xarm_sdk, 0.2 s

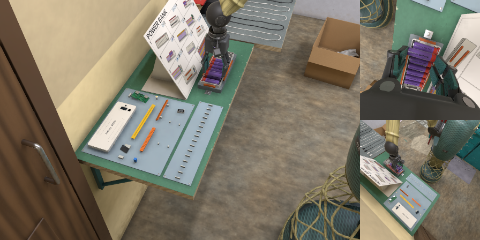R 633 -379 77, 0 0 -100, 96 -28 0, 64. Camera 650 665 926, 8 -67 -74, -100 -9 -3
arm.set_servo_cartesian([633.5, -378.7, 76.5, 180.0, -0.2, 74.0])
arm.set_gripper_position(483)

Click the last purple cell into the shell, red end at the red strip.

arm.set_servo_cartesian([621.8, -430.0, 77.2, 179.9, 0.2, 74.0])
arm.set_gripper_position(410)
